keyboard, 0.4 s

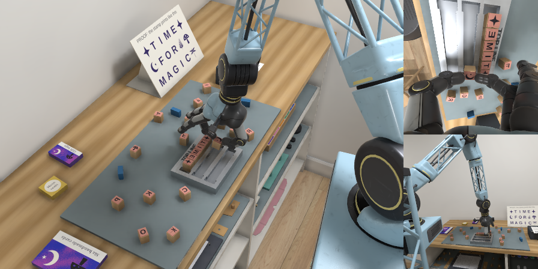R 49 927 993, -15 98 13, -86 -19 47, 18, tips 0 -24 158, 30 106 171, 0 18 160, -30 114 166. Base. Camera 996, 0 67 74, 100 0 0

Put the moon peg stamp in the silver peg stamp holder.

> d1 f3 w1 l1 x15 thumb 0 -1 1 index 0 -1 0 middle 0 -1 0
